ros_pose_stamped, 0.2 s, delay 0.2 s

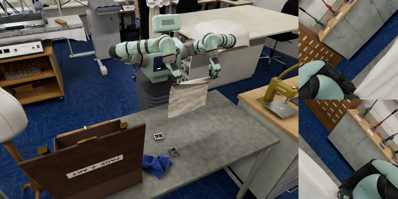R 557 -161 410, -11 -1 -99, 99 10 -11, 0, tips 16 37 103, 19 46 106, 6 39 103. L 538 83 382, -10 0 -99, -99 -9 10, 0, tips 12 -30 105, 18 -41 105, 4 -40 105. Base. Camera 1271 -568 935, -74 28 -61, 36 93 -2
right_pose: {position: {x: 0.5574, y: -0.1609, z: 0.4099}, orientation: {x: -0.671, y: -0.739, z: 0.039, w: 0.037}}
right_gripper: {position: 0.0000}
right_thumb: {thumb_x: 0.0157, thumb_y: 0.0371, thumb_z: 0.1028}
right_index: {index_x: 0.0187, index_y: 0.0464, index_z: 0.1061}
right_middle: {middle_x: 0.0058, middle_y: 0.0394, middle_z: 0.1033}
left_pose: {position: {x: 0.5375, y: 0.0832, z: 0.3817}, orientation: {x: 0.737, y: -0.674, z: -0.037, w: 0.034}}
left_gripper: {position: 0.0000}
left_thumb: {thumb_x: 0.0124, thumb_y: -0.0302, thumb_z: 0.1045}
left_index: {index_x: 0.0178, index_y: -0.0408, index_z: 0.1050}
left_middle: {middle_x: 0.0037, middle_y: -0.0401, middle_z: 0.1050}
base: {forward: 0.0000, left: 0.0000, turn_left: 0.000}

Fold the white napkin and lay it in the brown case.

right_pose: {position: {x: 0.5612, y: -0.1936, z: 0.4379}, orientation: {x: -0.659, y: -0.751, z: 0.032, w: 0.028}}
right_thumb: {thumb_x: 0.0177, thumb_y: 0.0683, thumb_z: 0.0826}
right_index: {index_x: 0.0160, index_y: 0.0208, index_z: 0.0911}
right_middle: {middle_x: 0.0039, middle_y: 0.0322, middle_z: 0.0988}
left_pose: {position: {x: 0.5327, y: 0.0484, z: 0.4088}, orientation: {x: 0.748, y: -0.662, z: -0.029, w: 0.028}}
left_thumb: {thumb_x: 0.0183, thumb_y: -0.0678, thumb_z: 0.0821}
left_index: {index_x: 0.0146, index_y: -0.0165, index_z: 0.0902}
left_middle: {middle_x: 0.0046, middle_y: -0.0280, middle_z: 0.0975}
